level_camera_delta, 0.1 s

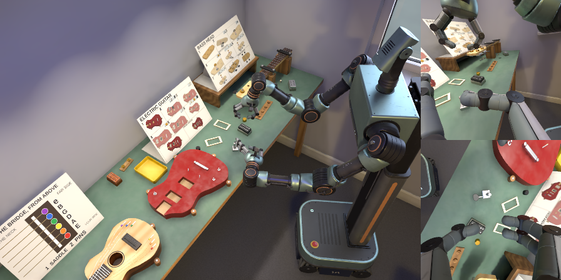R 98 1289 1307, -30 95 -5, -95 -30 3, 34, tips 0 -26 130, 12 25 131, -12 25 131. L 154 1334 1153, 20 16 97, 95 19 -23, 55, tips 0 -28 106, 12 -100 131, -12 -100 131. Base. Camera 1497, -4 74 67, 100 6 0

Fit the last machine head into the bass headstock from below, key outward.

R494520497493525495507t500496500i500504500m500504500 L499500500500500500501t500500500i500500499m500500500 B500500500
